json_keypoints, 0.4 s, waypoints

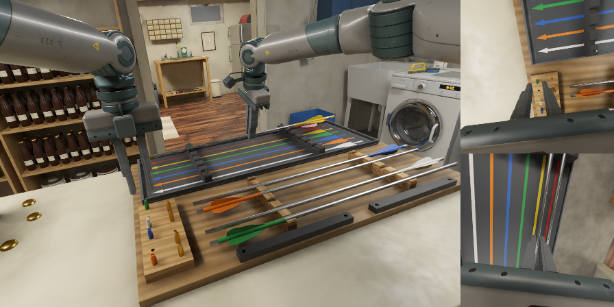R 853 -348 71, 23 -6 -97, 95 -20 23, 8. L 707 50 99, 0 0 -100, -21 -98 0, 24. Base. Camera 202 128 373, 78 -47 -42, -54 -84 -7
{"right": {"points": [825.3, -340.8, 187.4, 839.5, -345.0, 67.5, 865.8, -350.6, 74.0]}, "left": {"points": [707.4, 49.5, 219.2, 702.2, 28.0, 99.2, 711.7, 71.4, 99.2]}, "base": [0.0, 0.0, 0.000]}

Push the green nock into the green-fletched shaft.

{"right": {"points": [823.5, -340.0, 167.4, 841.4, -344.7, 48.4, 860.4, -348.8, 53.1]}, "left": {"points": [706.9, 49.3, 220.1, 701.7, 27.8, 100.0, 711.1, 71.3, 100.1]}, "base": [0.2, -0.1, 0.000]}
